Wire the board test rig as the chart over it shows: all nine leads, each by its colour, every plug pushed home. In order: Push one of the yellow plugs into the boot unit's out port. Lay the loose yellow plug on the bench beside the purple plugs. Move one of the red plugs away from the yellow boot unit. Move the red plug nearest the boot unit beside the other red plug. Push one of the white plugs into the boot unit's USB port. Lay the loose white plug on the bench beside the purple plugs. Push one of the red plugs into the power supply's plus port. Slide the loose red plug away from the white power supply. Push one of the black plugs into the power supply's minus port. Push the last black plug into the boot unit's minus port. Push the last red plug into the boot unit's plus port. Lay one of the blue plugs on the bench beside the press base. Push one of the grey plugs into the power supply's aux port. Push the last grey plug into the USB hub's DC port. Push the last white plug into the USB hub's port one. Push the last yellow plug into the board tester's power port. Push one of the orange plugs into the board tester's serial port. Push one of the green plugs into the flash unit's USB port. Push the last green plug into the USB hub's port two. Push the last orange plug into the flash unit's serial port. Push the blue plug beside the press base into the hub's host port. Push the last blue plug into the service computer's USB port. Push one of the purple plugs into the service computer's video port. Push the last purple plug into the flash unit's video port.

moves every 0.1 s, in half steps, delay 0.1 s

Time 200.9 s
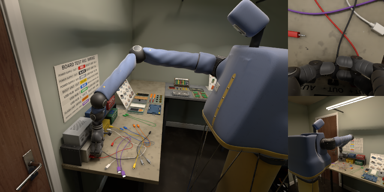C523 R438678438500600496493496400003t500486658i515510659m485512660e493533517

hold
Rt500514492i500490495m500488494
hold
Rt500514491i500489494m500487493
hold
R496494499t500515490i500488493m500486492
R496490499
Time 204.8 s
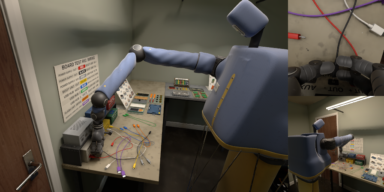C523 R439677438500600496492496400003t500486660i515510660m485512660e493531517

R499500498
R496502499t500516489i500488493m500487493
R494502499
R494498499
R494496500t500517488i500487492m500486493
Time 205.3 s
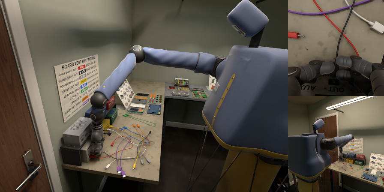C523 R438678438500600496491496401002t500486660i515509660m485511660e493533517

R494496500
R496498501t500518487m500485492
hold
hold
R496496501501500502500
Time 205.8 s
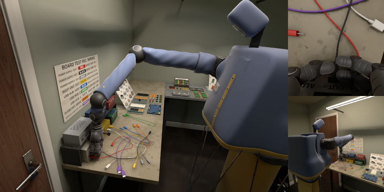C523 R437678438500600496491496400002t500486660i515509661m485512660e493533516

R491494502
R489494501
R489496501500502502500
R487494501
R485494502
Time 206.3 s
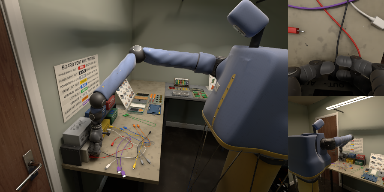C523 R436678438499600496491496401002t500486660i515509661m485512660e493533516

R485496502501500502500
Rt500519487i500486491m500484492
hold
hold
R498496500
R504496499
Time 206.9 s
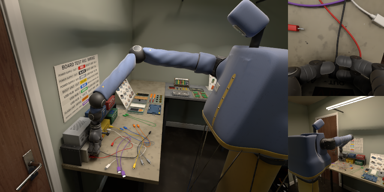C523 R435678438498600496491496400002t500486660i515509661m485512660e493533516

hold
hold
R505496497
hold
R502496499
R500496498t500517488i500488492m500485492
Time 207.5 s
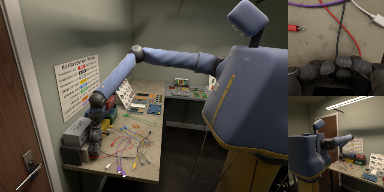C523 R435678438498600496491496400002t500486660i515509661m485512660e493533516

Rt500509493i500495496m500493496
Rt500499498i500505499m500502499
Rt500494500i500509500m500506500
Rt500494499i500510500m500507500
Rt500495499i500506500m500506500
Rt500498499i500502500m500505500
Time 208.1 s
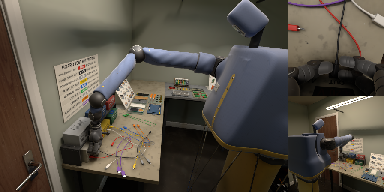C523 R434678439498600496491496400010t500483659i515515660m485515660e493533516

Rt500500499
R502492499t500501500
R507482498m500500501
R517470496502504499500m500498500
R531460493505510495500e500476490
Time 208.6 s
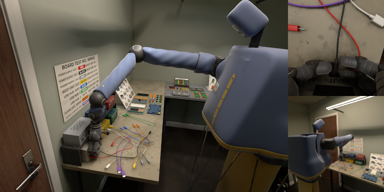C523 R435676438498600496491496400017t500480658i515518660m485521660e493531517

R531462493507512496500m500498500
hold
R505496497
hold
hold
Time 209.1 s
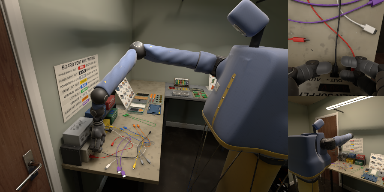C523 R440670438500600500484500401016t500481658i515518660m485518660e493526516

R538494497500492500500
R572490500500478500500
R579490516500454500500e510468527
R572492533500434500500
R564496541500426498500
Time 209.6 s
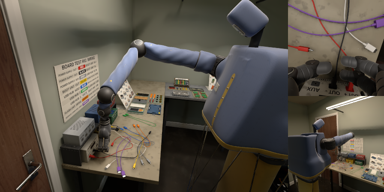C523 R450669438500600500497500400016t500481658i515518660m485518660e495522520

R553498542500424498500e513496549
R546498538500424500500e512500544
R544500538500424500500e512500542
R543496534502424500500e512508544
R543498534502424499500e512506542
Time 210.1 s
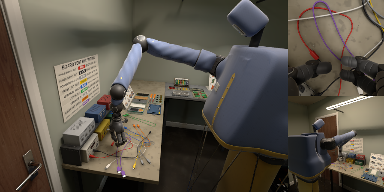C523 R466669451499600499570500428016t500481658i515518660m485518660e499517532

R542498531500424498500e514510545
R540498531500426500500e513506538
R537498532502426500500e514512543
R538496530502424500500e514518543
R538498530500424498500e516526550
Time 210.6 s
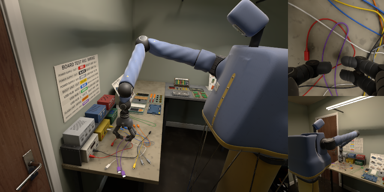C523 R476669459499600500599500486016t500481658i515518660m485518660e503518544

R538498528500424500500e517520546
R540500529502424500500e516518541
R536496528502424500500e519522546
R536498528500424500500
R538498530500424500500
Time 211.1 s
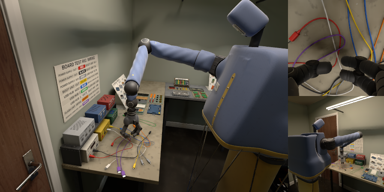C523 R486668468500600500582500557016t500481658i515518660m485518660e508523557

R538496530502424500500e523518547
R538498530502426499500
R539500533500426498500
R542498531500424500500e529520549
R544498532502424500500e531530555
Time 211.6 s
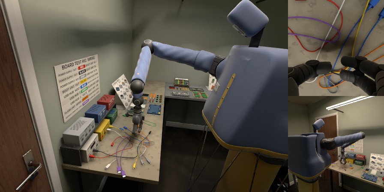C523 R498669478500600500516500599016t500481658i515518660m485518660e514524568

R545498536502424500500e529508542
R545500536500424500500
R548502537500424498500e540526555
R551506542502424499500e544534563
R553512544502428500500
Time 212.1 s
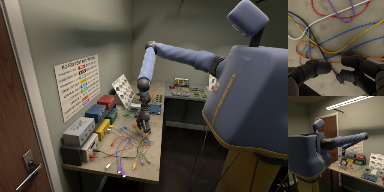C523 R510669488500600499445500583016t500481658i515518660m485518660e522528581

R550518539500438500500
R544522532500452500500
R524512518500472500500
R509502504
hold
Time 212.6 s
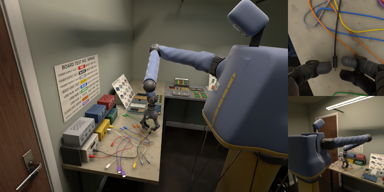C523 R521674498500600499411500545016t500481658i515518660m485518660e531533591

hold
R503512495502494500500
R506526491502488500500
R504528493
R501526496e497518497
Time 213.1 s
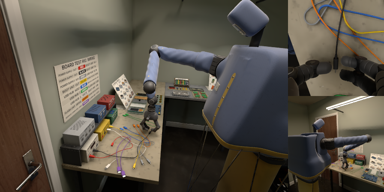C523 R522676498500600500409500542016t500481658i515518660m485518660e530535590

R500522498e497516497
R502516499e501514502
R502510499
R504508499
hold
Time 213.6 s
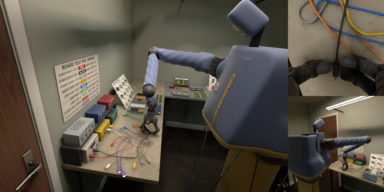C523 R522683498500600500408500540016t500481658i515518660m485518660e528539589

hold
R501498496
hold
hold
hold
Rt500504500i500495500m500495500
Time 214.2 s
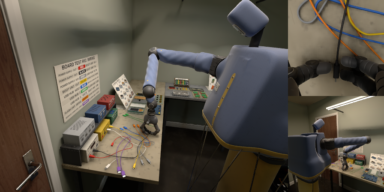C523 R522684497500600500408500540016t500481658i515518660m485518660e528540589

hold
Rt500504500i500495500m500495500
Rt500504500i500495500m500498500
Rt500498500i500495500m500500499
Rt500502498i500497498m500496498
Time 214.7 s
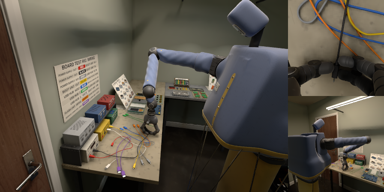C523 R522684497500600500408500540007t500484659i515513661m485514661e528540589

R502498500t500509494i500492495m500490495
Rt500516491i500488493m500486493
Rt500517490i500488492m500486492
Ri500488493
R501492496i500487493m500486493
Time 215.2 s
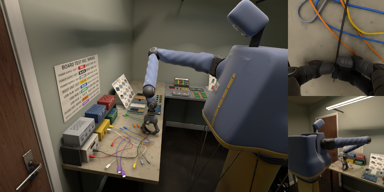C523 R522684498500600500408500540003t500486658i515511659m485513660e528540589

R501484496
R502476499
R502472499
R502468499
R500466498
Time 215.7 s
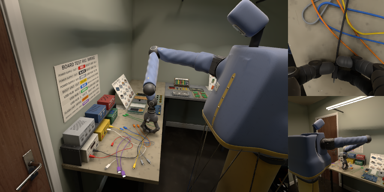C523 R522679498500600500408500540003t500486658i515510659m485512660e529537590

R501474496
R503488497
hold
hold
R482482508500526498500e512484511
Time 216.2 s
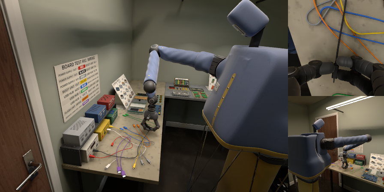C523 R522675498500600500408500540003t500486658i515510659m485512660e530534590

R461466517500552498500
R456462518500562500500
R462466519500566500500
R465470516500566500500e522490520
R467472515498566500500e519490513
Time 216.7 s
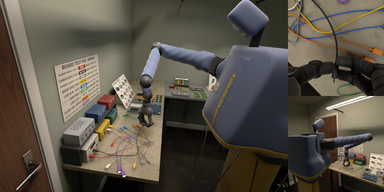C523 R512667502501600499440501580003t500486658i515510659m485512660e534529594

R470474513498566500500e519490515
R470474511500566500500
R472476512500566500500
R473478510500566500500
R471478507500566500500
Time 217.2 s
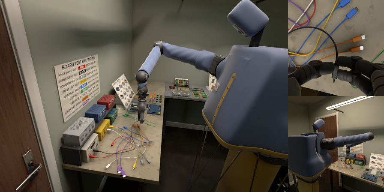C523 R503661506500600498501502600003t500486658i515510659m485512660e538527597

R470482503500564502500e507498506
R470486497500564502500e501500502
R469490492498566500500e495506497
R470496488498566501500e490510491
R471500482500566502500e484512488
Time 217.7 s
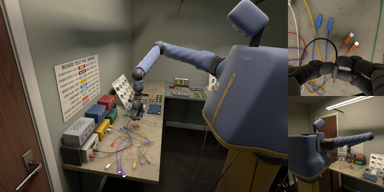C523 R494657507499600497560503580003t500486658i515510659m485512660e539527598

R474504479500566502500e483516485
R477506478500566502500e481518485
R477506478500566502500e480518483
R477506478500566502500e478516480
R479510476500566502500e478520480
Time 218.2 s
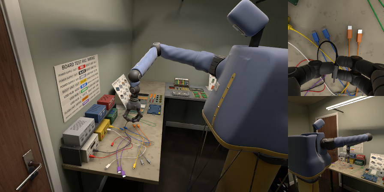C523 R486660501496600498596504528003t500486658i515510659m485512660e533530593

R477508476500566502500e477516478
R477508476500566502500
R476506473501566502500
R475508475501566502500
R476510473500566502500
